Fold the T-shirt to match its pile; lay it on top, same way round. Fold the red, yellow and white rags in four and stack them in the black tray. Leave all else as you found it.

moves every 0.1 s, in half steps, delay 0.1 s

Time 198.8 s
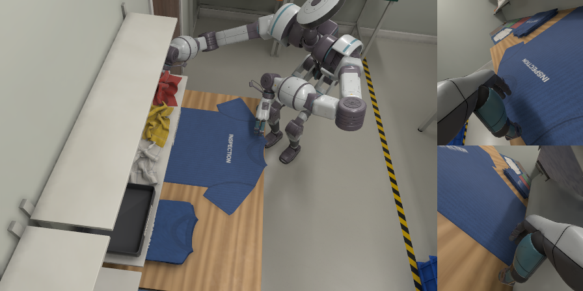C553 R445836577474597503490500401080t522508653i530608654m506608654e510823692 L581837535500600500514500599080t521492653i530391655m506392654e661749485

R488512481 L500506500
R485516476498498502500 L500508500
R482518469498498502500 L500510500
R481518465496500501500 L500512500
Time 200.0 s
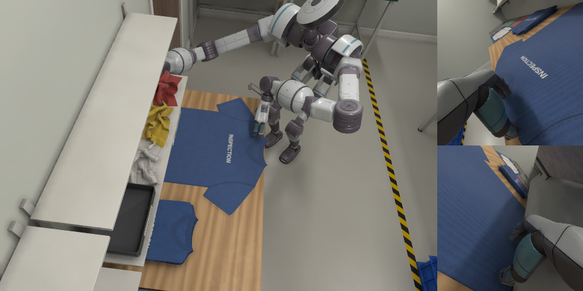C553 R435843554474597500491497400080t522508653i530608654m506608654e509824669 L580843535500600500514500599080t521492653i530391655m506392654e660753484

R494500474 L500504500
R496500483 L500504500
R498500491
hold
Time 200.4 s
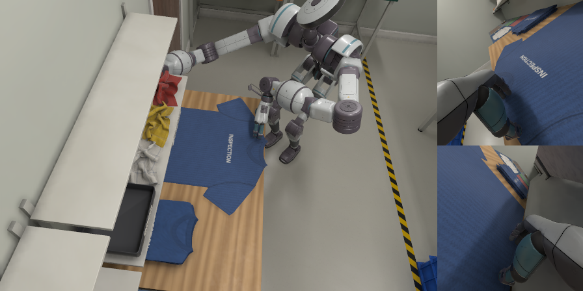C553 R434843550474597500491497400080t522508653i530608654m506608654e509823664 L580843536500600500514500599080t521492653i530391655m506392654e659754484

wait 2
R500502500 L500502500
R500504500 L500504500
hold
R500502500
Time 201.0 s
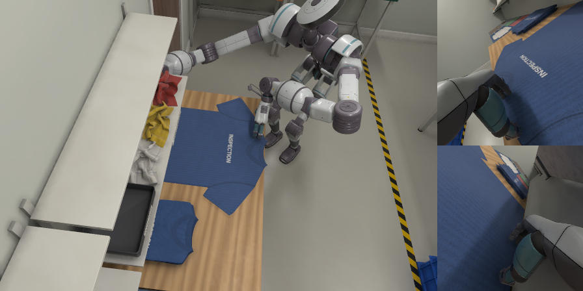C553 R434844550474597500491497400080t522508653i530608654m506608654e509823664 L580844536500600500514500599080t521492653i530391655m506392654e659754484

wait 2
R500502500 L500502500
R500504500 L500506500
R500504500
hold
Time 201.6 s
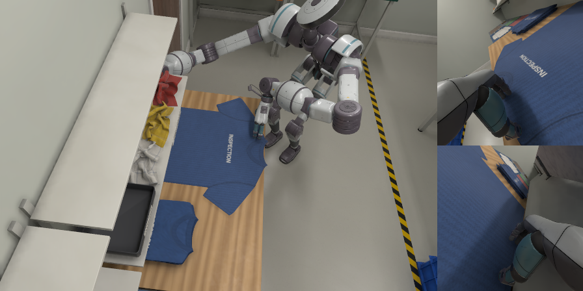C553 R434844550474597500491497400080t522508653i530608654m506608654e509823664 L580844536500600500514500599080t521492653i530391655m506392654e659754484

hold
R500502500 L500502500
R500504500 L500504500e495496503
R500504500
R500502500
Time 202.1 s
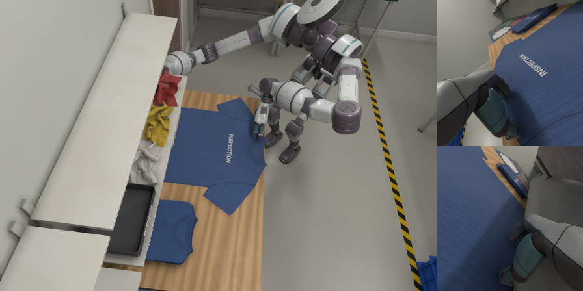C553 R434845550474597500491497400080t522508653i530608654m506608654e509824664 L580845536500600500514500599080t521492653i530391655m506392654e659754484

hold
hold
R500504500 L500504500
L498506500
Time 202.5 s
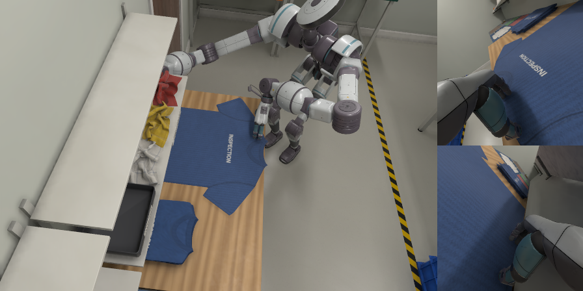C553 R434845550474597500491497400080t522508653i530608654m506608654e509824664 L580845536500600500514500599080t521492653i530391655m506392654e659754484

R500504500
hold
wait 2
R500504500 L500504500
Rt500499500
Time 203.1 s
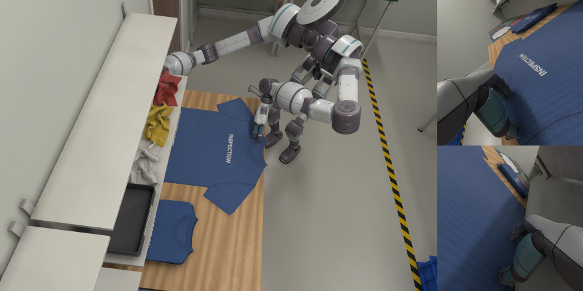C553 R434846550474597500491497400080t522508653i530608654m506608654e509824664 L580846535500600500514500599080t521492653i530392655m506392654e659754484

R500504500 L500504500
Rt500499500
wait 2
R498506500 L500506500
Rt500501500i500498500m500498500 Lt500498500i500502500m500502500
Rt501503500m500499500 Lt500497500m500501500
Rt501508500i500495500m500498500 L500508500t500492500i500505500m500503500
R498506500t501511500i500494500m500497500 Lt500487500i500508500m500504500
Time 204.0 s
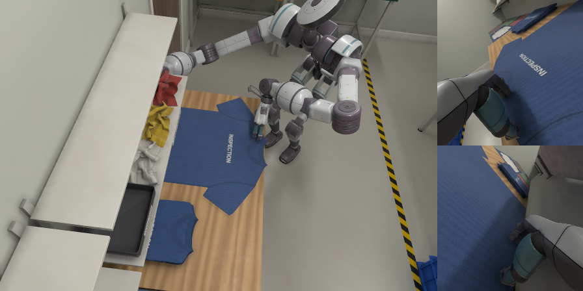C553 R434846550474597500491497400078t521509653i530607654m506607654e509824664 L580846536499600500514500599079t521492653i530393655m506392654e659755484

Rt501511500i500493500m500496500 Lt501485500i500509500m500506500
Rt501510500i500493500m500495500 Lt501484499i500510500m500507500
Rm500495500 Lt501489499m500506500
Rt501504500 Lt500494500m500505500
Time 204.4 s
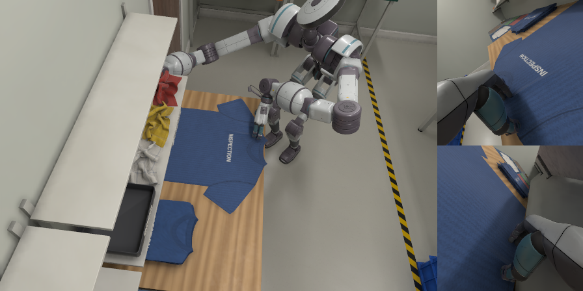C553 R434846550474596500491497400062t521519653i530599654m506603655e509824664 L580846536499600500514500599057t522478653i530402655m506399654e659755484

Ri500497500m500497500 Li500504500m500505500
Rt501501500i500498500 Lt499500500i500503500m500503500
Rt501499500i501500500m500499500 Lt499504500i500499500m500500501
Rt501496500i500502500m500501500 Lt499508500i500496500m500497500
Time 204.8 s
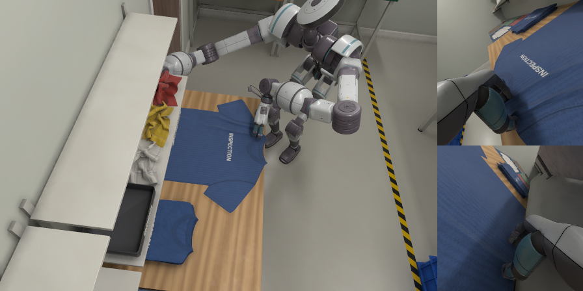C553 R434846550474596500491497400057t520520653i530598655m506599655e509824664 L580846536499600500514500599050t522475653i530405655m506404654e659755484

Rt501495500i500503500 Lt499509500i500495500m500496500
Lt500509501i500495500m500496500
Rt501496500 Lt500508501i500496500m500497501
Rt502496501 Lt500507501
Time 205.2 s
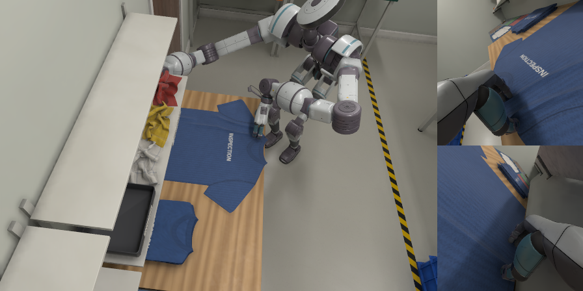C553 R434846550474596500491497400062t520517653i530600654m506600655e509824664 L580846536499600500514500599061t521482653i530401655m506400654e659755484

Ri500501500 Lt500506500i500498500
Rt501502500i500499500m500499500 Lt500499500i500501500m500499500
Rt501507500i500497500m500498500 Lt500493500i500503500m500501500
Rt501511499i500494499m500497499 Lt501487499i500507499m500503499
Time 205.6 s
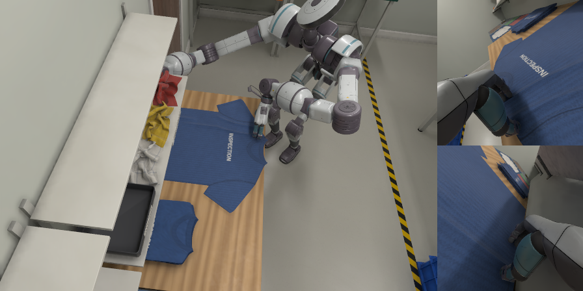C553 R434846550474596500491497400062t520517653i530600654m506599655e509824664 L580846536499600500514500599064t521484653i530400655m506400654e659755484

Rt502513499i500492499m500496499 Lt501482498i500510499m500505499
Rt502515498i500490499m500495499 Lt501479497i500512499m500507499
Rt501510499i500493500m500495500 Lt501486498m500506500
Ri500495500m500495500 Lt500493499m500506500
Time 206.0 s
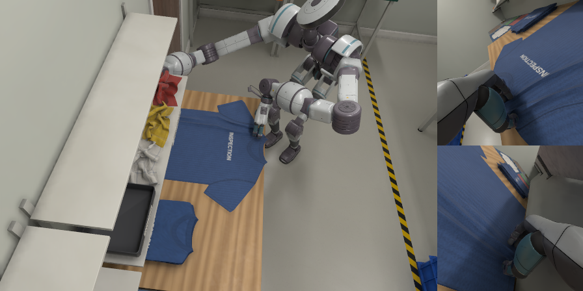C553 R434846550474597500491497400042t521530652i530591654m506595654e509824664 L580846536499600500514500599038t522466651i530409654m506406653e659755484

Rt500501500 Lt499500501
Rt500499500m500498500 L500506500500500498500t499503501i500502500
Rt500498501 Lt499504501
Rt500496501i500500501 Lt499506502i500500501m500500501
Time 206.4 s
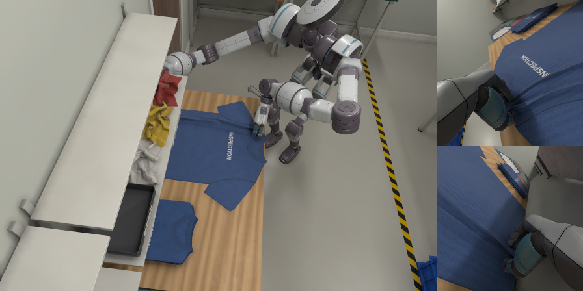C553 R434846550474597499491497400037t521532652i530589654m506591654e509825664 L580846535500600500514500599032t522464651i530412654m506410653e658755485

Rt500493502i500502501m500501501 Lt499510502i500497501m500498501
Rt500492501i500503501m500502501 Lt499512502i500496501m500497501
Rt500493501i500503500 Lt499511501i500495501
Rt501494500i500503500 Lt499511501
Rt501495500 Lt499509500i500496500
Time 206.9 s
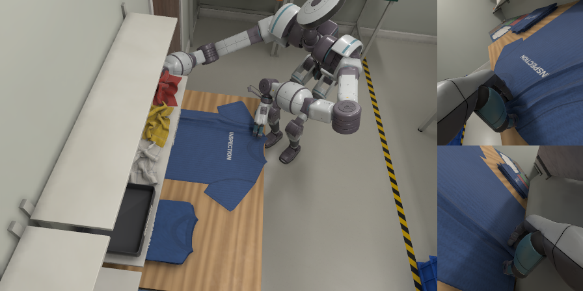C553 R434846550474596499491497400044t521527653i529591655m506592655e509824664 L580846535500600500514500599042t522471653i530410655m506408654e659755484

Rt501495500 Lt500508501m500499501
Rt501500500i500499500m500498500 L500508500t500504501i500499500m499501501
Rt501503500m500499500 Lt501497500i500502500
Rt501509499i500495499m500497499 Lt501491499i500506499m500502499
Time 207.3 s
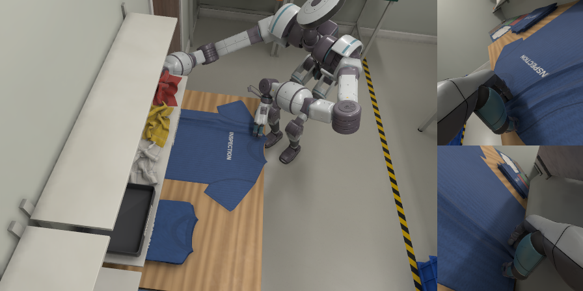C553 R434846550474596499491497400048t521524653i529592654m506591655e509824664 L580846535500600500514500599049t521477653i530408655m506409655e659755484

Rt502514498i500492499m500496499 Lt501485498i500509499m500503499
Rt502516497i500490498m500495498 Lt501484497i500510498m501504498
Rt502515497i500489498m500494499 Lt501485497i500510498m500505499
Rt500508499i500493499 Lt500492499i500506499
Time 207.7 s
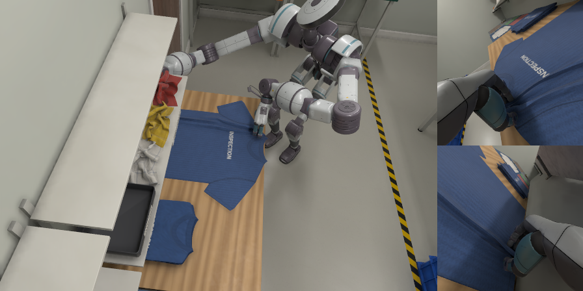C553 R434846550474597499491497400027t522538651i529584653m506587653e509824664 L580846535500600500514500599028t522463651i530416653m506412653e659755484

Rt500501501i500498501 Lt500500501i500502501
Rt499496502m500499501 Lt499504502i500500501m500501501
Rt499495502i500501501 Lt499505501i500499501m500500501
Rt499493502i500503501m500501501 Lt499507501i500497500m500499501
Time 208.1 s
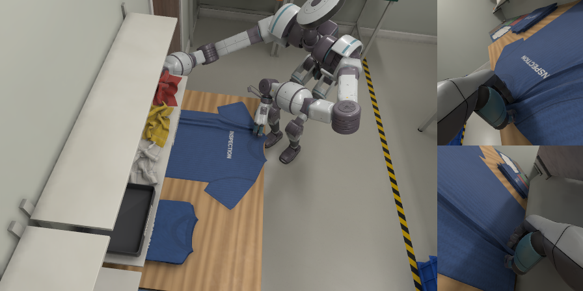C553 R434846550474597499491497400021t522540651i529580653m506583654e509825664 L580846535500600500514500599022t522460651i530419654m506416653e658755485

Rt499491502i500505501m500502501 Lt499509502i500495501
Rt500491501i501506501m500503501 Lt499509502i500495501m500498501
Rt500492501i501506501 Lt499509502i500495501
Rt500493501 Lt499508501
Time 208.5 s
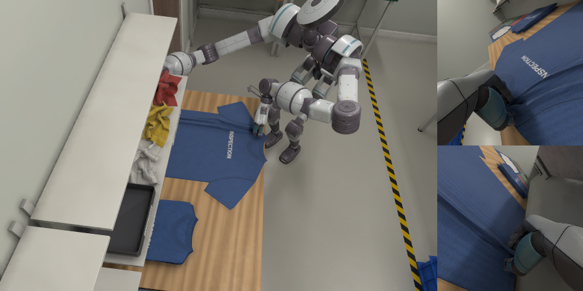C553 R434846550474596499491497400033t521532653i530585654m506586655e509824664 L580846535500600500514500599031t521466653i530415654m506414654e659755484

Ri500504501 Lt500508501
Lt500507501i501498501m500499501
Rt501497500 Lt500507501
Ri500502500
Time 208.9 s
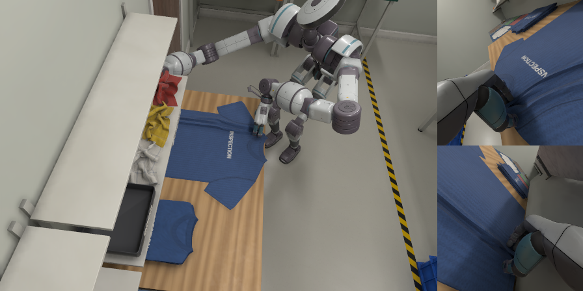C553 R434846550474596499491497400038t521529653i530587655m506586655e509824664 L580846535500600500514500599037t521470653i530413655m506414655e659755484

Lm500499500
Rt501499500 Li500499500
hold
Rt501500500 Lt500503501
Ri500501500m500499500
Rt501506499i500496499m500497499 Lt500498500i500502500m500502500
Rt501513497i500492498m500495498 Lt500494499i500505499
Rt502520496i500487497m500494498 Lt501488497i500509498m500504499
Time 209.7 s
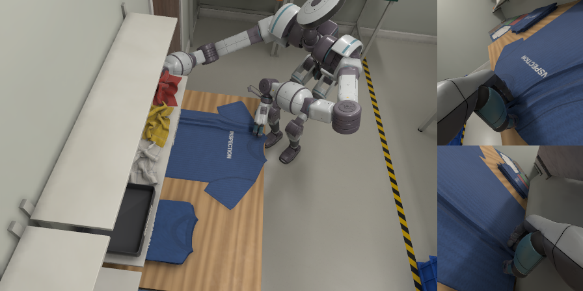C553 R434846550474596499491497400030t521533652i530584654m506583654e509824664 L580846536500600500514500599035t521471653i530415655m506415655e659755484

Rm500495499 Lt501485497i500510498m500505499
Rt501513497i500491498m500495499 Lt502483496i499510498m500506498
Rt500507498m500496499 Lt501488497i499508498m500505499
Rt500501500i500497500m500497500 Lt500494499
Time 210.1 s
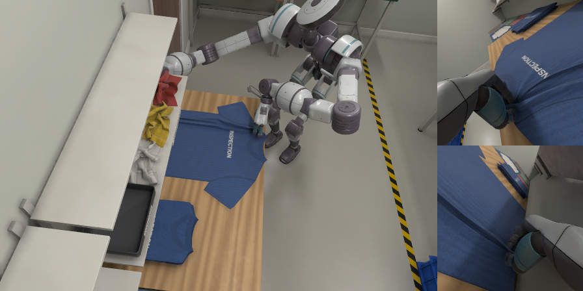C553 R434846550474597499491497400005t523550649i530573651m506577652e509825664 L580846535500600500514500599010t523453650i529425652m506421653e658755484

Rt499496502i500500501m500499501 Lt499501501i500501500
Rt499494502i500501501 Li500501500
Rt499494502i500501501 Lt499503501i500501501m500501501
Rt500497501i500500501m500499500 Lt500498500i500504500m500502501
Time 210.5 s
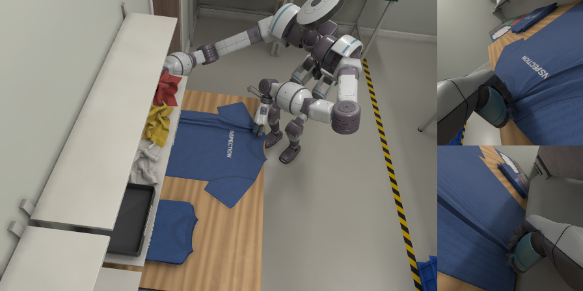C553 R434846550474597499491497400009t522546650i530574652m506576653e509825664 L580846535500600500514500599010t523454650i529425653m506422653e658755485

Rt500499501
Rt501505499i500497500m500497500 Lt500491498i500507498m500504499
Rt501509498i500494499m500496500 Lt500492498i500507498m500504499
Rt502515495i500490497m500494498 Lt501488496i500510497m500506498
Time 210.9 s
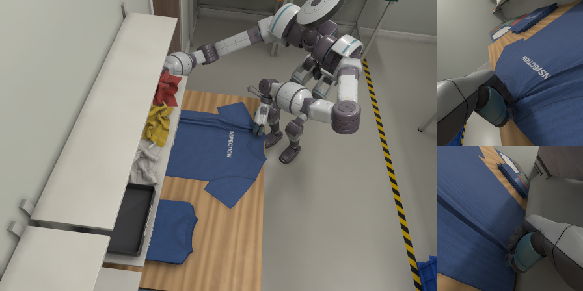C553 R434846550474597499491497400007t522546651i530572653m506574653e509825664 L580846535500600500514500599006t523452650i529427653m506425653e658755485

Rt501513496m500495498
Rt501513496i500490497m500495499 Lt501486495i500512496m500505498
Rm500496499 Lt501485495m500505499
Rt501513495i499488496m500495499 Li500512496
Rt501514495i499487496 Lt501484494i500513496m501505498
Rm500495498 Lm501506498
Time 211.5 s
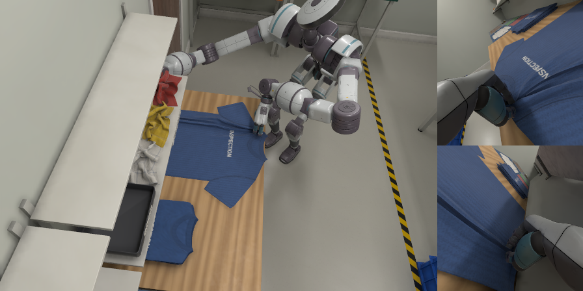C553 R434846550474597499491497400000t522551650i530570654m506569653e509825664 L580846535500600500514500599003t523452651i530428654m506428653e658755485

Rt502515494 Lt501483494i499514495
Rt502516494i500486495m500495498
Lm500506498
Li500514495
Rt502517494m501495499 Lt501482493
hold
Rm501495498 Li500515495m500506497
Rt501518493i499485494m500494497
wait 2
R499506504 L500504502
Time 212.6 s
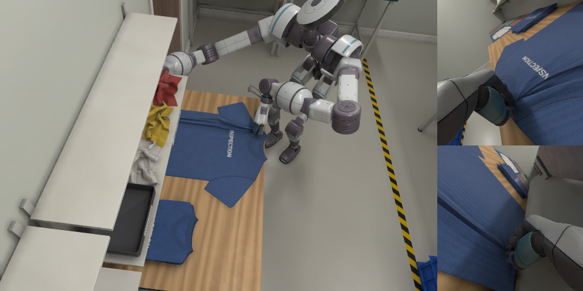C553 R434846550474596499491497401000t523551651i531570654m506567653e509824664 L580846535500600500514500599003t523452651i530429654m506429653e658755485

R500504508 L501504504
R501502515500502500500 L501500504498502500500
R502496519 L501496506
R501490525498502498500 L503490507498504500500
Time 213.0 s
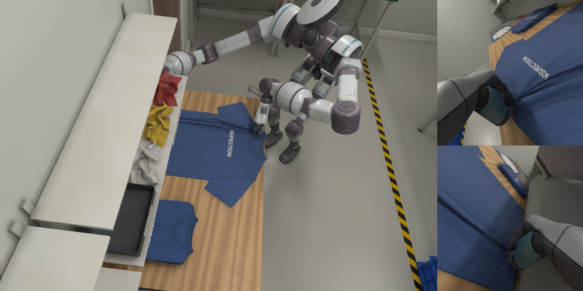C553 R434846552474596499490497401000t523551651i531570654m506567653e509825667 L580846536500600499514501599003t523452651i530429654m506429653e658754485

R502486529498504498500 L503486507498506500500m501506498
R503482533498506498500 L503484505496506499500t501481493
R507482534498506498500 L503484503496506501500
R507482541497508497500 L504482501498506502500m500506497e508482500
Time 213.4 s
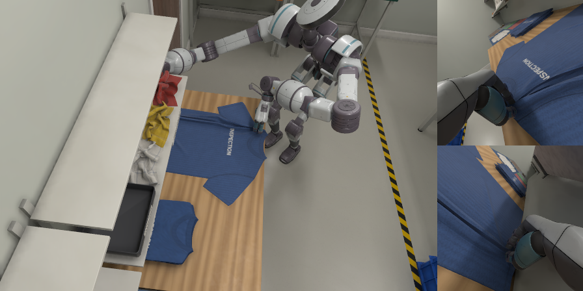C553 R435843559475597499486496401000t522551651i531570654m506567653e509825674 L581843537500600497518503598003t524452652i530429654m506430654e658752485

R508480545497508497500 L503482497498508500500i499515494e512476501
R514478548497508495500 L503478497498510500500e516478500
R517480551495510495500 L505478497498510500500
R517476551495510495500 L505474495498510502500
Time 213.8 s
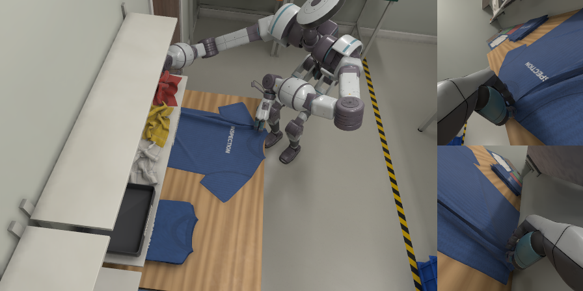C553 R437838568477597498480493402000t522551651i531570654m506567653e510826685 L581838536499600495524505597002t524452652i530429654m506430653e661748485

R520474549495510495500 L506474493498510502500
R521470546495510495500 L506472493498510500500
R521470544495510495500 L506470493498510500500
R519464541495510497500 L507466489498510502500
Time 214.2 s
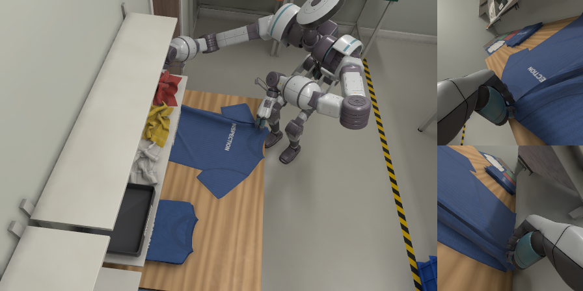C553 R441832579480598495472490404000t522551651i531570654m506567653e511825696 L582832535498600493532507595002t524452652i530429654m506430653e667744484

R522462540495512497500 L507462485498512502500e541476499
R527456537495512495500 L506454483498512502500e545466502
R529450537495510495500 L506450481498510502500
R529450533493510496500 L507448477496510501500
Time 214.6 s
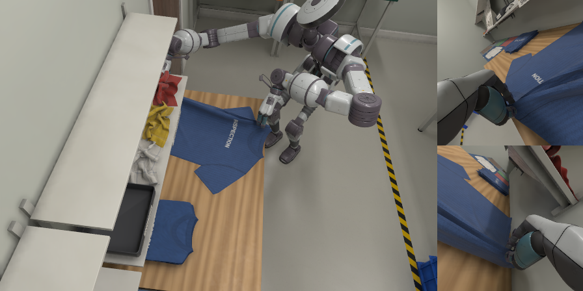C553 R447823587482598493464487408000t522551651i531570654m506567653e513823705 L584823532496600491539509591002t524452652i530429654m506430653e677739484

R530446531493510496500 L506446475495512503500
R532442530495510497500 L506444475495512503500e559476503
R533440526495510497500 L508442473495510503500
R533442520495510497500e499476524 L508442473495508503500t500481493
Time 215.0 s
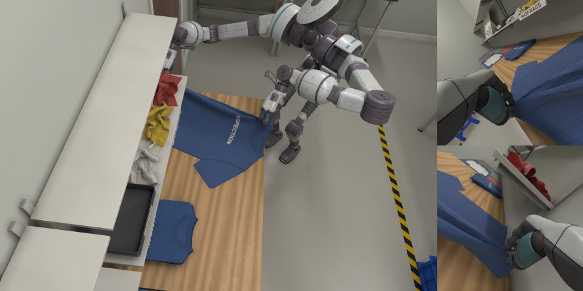C553 R452813593483598489457483411000t522551651i531570654m506567653e513820711 L585813527494599489546513588002t524452652i530429654m506430653e686735484

R529446517494510499500e498478518 L507446477495508503500e550518495
R519466508 L505466485498506502500e530526494
R506490501 L502492492e511516496
hold
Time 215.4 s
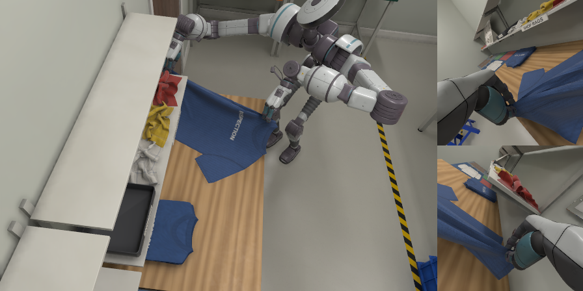C553 R459802596483598486452480415000t522551651i531570654m506567653e513817715 L586802522492599486551516585002t524452652i530429654m506430653e697737484

hold
hold
L502498500
R502498500 L502498500
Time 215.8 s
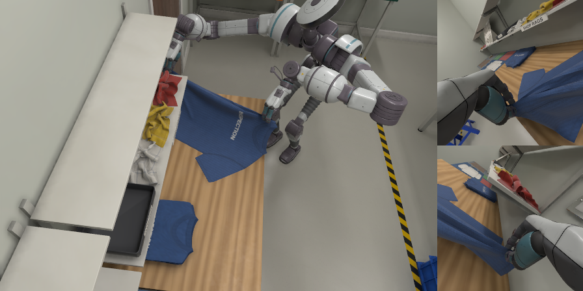C553 R458802596484598487452480415000t522551651i531570654m506567653e513816714 L586802522492599486551516585002t524452652i530429654m506430653e696737484

L502498500
hold
hold
hold
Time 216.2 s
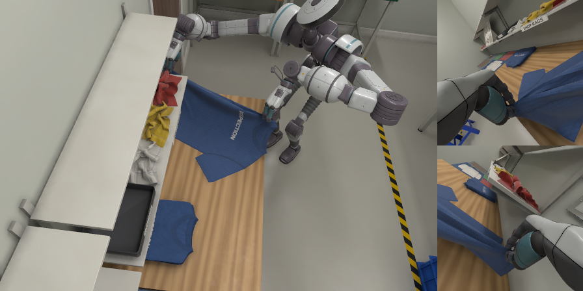C553 R458802596484598487452480415000t522551651i531570654m506567653e513816715 L586802522492599486551516585002t524452652i530429654m506430653e697737484

hold
hold
hold
hold
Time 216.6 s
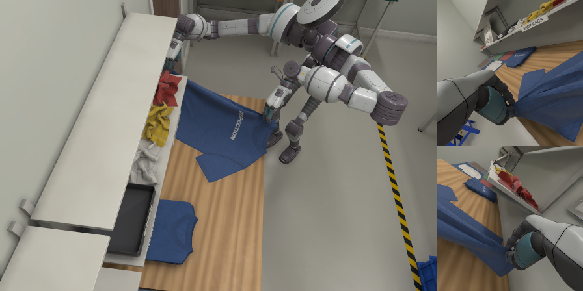C553 R458802596484598487452480415000t522551651i531570654m506567653e513816715 L586802522492599486551516585002t524452652i530429654m506430653e697737484

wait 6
R515474505498504500500 L505474489498504502500
R530446511494508501500 L509448477495508503500e545506502
R541430511491510502500 L516434473493510505500e555516500
R543434510494510501500 L518434473493510505500e553518502
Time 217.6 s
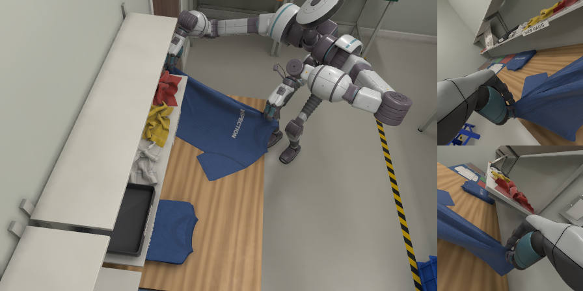C553 R462795598483597484449477417000t522551651i531570654m506567653e513815715 L587795519490598484554519582002t525452652i530429654m506430653e701737484

R539434509494510501500 L514434472495508505500i499516494e549522501
R537432508494510501500 L512432472495508505500e549518503
R539432507494508501500 L515432471493508505500m500506498
R541430507492508500500 L517430471492508506500e548510507
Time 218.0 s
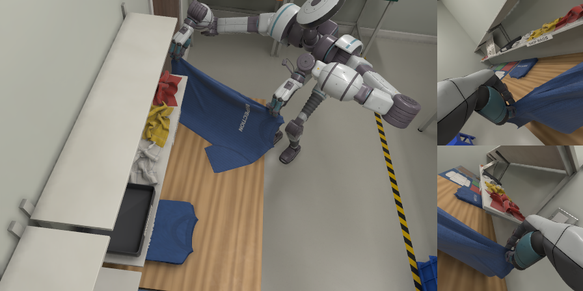C553 R472778600480596480442472423000t522551651i531570654m506567653e510809715 L591778512485597480559525577002t525452652i530429654m506430653e715741485

R542430505492506500500 L517430471492508506500t500481493e540518505
R540430503494506501500 L517432471492506506500m500507497
R537432500494506501500 L516432473492506506500t500480492
R535432500491504502500 L516430475492506506500e531506507
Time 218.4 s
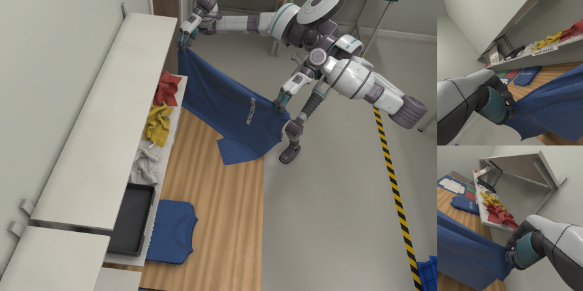C553 R480765600478595476439468427000t522551651i531570654m506567653e508805712 L594765506480595476561532573002t525451652i530428655m505430654e721743486

R535432498491502504500 L518430473494504507500i499517494e524516503
R534432495491502504500 L518432473494504507500e525510506
R534432493493504505500 L518434473492504506500e529500509
R535432491493504505500 L518432475492504508500
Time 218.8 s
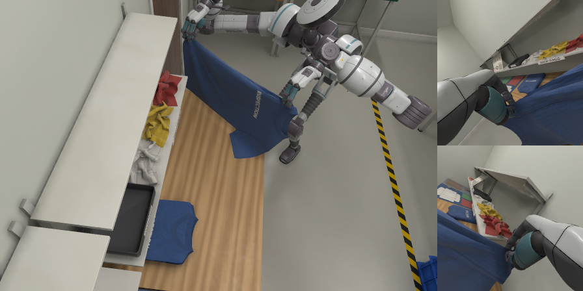C553 R488748599475592470438461432000t522551651i531570654m506567653e503797703 L598748499474592471562539568001t524451652i529429655m505431654e729745488

R533430491492502506500 L520430476492504508500e520508504
R533432489492502506500e486450478 L522432474492504508500e516514504
R532432487492504508500e488438491 L522434474492502508500e518506504
R532432487492504508500e488444479 L522432474490502508500e521498509
